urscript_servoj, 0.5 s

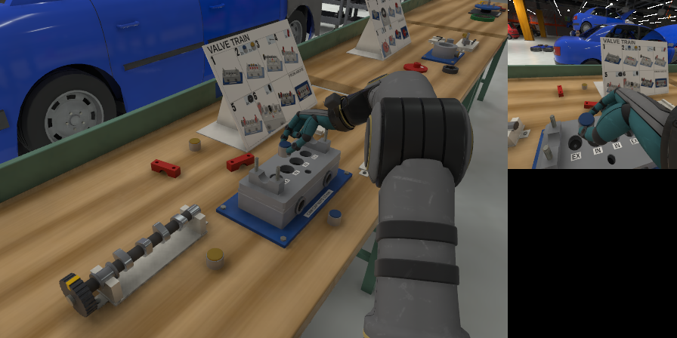R joints 54 39 -10 72 63 66 -43, 458 -368 1000, 32 56 -77, 87 -50 0, 12, tips 13 22 104, 13 56 105, 6 37 53. Torso joints 505. Base. Camera 81 190 1388, 53 -64 -56, -76 -65 3
servoj([0.9376, 0.6730, -0.1821, 1.2504, 1.1013, 1.1583, -0.7488])
rq_move(217)
set_thumb([0.013, 0.022, 0.104])
set_index([0.013, 0.056, 0.105])
set_middle([0.006, 0.037, 0.053])
set_torso([0.505])
set_base([0.000, 0.000, 0.0000])

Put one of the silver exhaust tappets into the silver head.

servoj([0.9524, 0.7164, -0.1683, 1.2956, 1.1291, 1.1059, -0.8263])
rq_move(255)
set_thumb([0.015, 0.042, 0.097])
set_index([0.016, 0.036, 0.098])
